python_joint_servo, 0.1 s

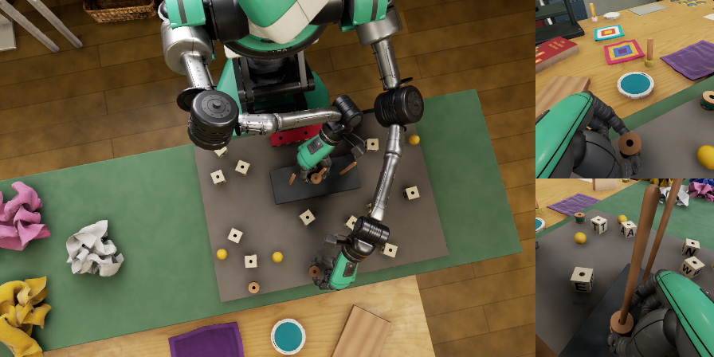R joints 125 -1 -110 101 -100 104 7, 488 39 847, 48 9 -87, 18 -98 -1, 15, tips 16 26 124, 16 66 125, 6 45 63, -10 42 56, -22 41 51. L joints 84 14 -54 57 -116 56 -148, 736 -12 845, -7 -50 -86, -99 16 -1, 14, tips 15 -26 124, 15 -64 125, 6 -45 63, -10 -42 56, -22 -42 51. Torso joints 140. Base. Camera 602 -119 1865, -13 3 -99, 19 98 0
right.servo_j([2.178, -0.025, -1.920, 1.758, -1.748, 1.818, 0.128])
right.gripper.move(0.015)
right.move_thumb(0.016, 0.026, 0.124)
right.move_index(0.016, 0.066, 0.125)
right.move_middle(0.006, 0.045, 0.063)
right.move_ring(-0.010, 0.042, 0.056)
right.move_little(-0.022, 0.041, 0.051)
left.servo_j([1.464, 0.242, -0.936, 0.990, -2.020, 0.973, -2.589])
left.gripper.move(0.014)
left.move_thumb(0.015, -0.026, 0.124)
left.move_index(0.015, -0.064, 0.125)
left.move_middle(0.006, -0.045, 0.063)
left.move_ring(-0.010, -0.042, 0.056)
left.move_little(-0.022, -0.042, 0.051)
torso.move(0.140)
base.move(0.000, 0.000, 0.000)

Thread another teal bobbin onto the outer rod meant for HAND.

right.servo_j([2.180, -0.025, -1.919, 1.759, -1.746, 1.819, 0.128])
right.gripper.move(0.016)
right.move_thumb(0.016, 0.025, 0.124)
right.move_index(0.016, 0.068, 0.125)
right.move_little(-0.021, 0.041, 0.051)
left.servo_j([1.461, 0.324, -0.894, 1.166, -2.040, 1.074, -2.508])
left.gripper.move(0.000)
left.move_thumb(0.016, -0.037, 0.122)
left.move_index(0.016, -0.054, 0.122)
left.move_little(-0.022, -0.041, 0.051)
